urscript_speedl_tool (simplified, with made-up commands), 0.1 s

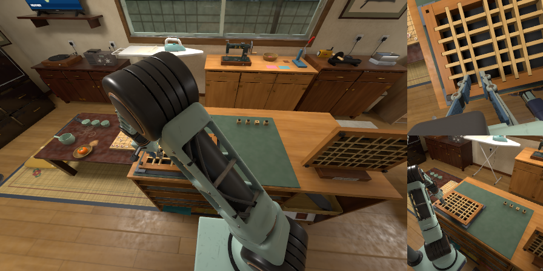R -249 609 409, 1 98 22, 100 1 -8, 25. Base. Head 5 48. Camera 695, 0 74 67, 100 0 0

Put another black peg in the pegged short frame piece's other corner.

speedl(in_tool([0.110, 0.210, 0.023, 0.01, 0.05, 0.04]), a=5)
rq_move(208)
set_base([0.000, 0.000, 0.00])
set_head([0.00, 0.00])
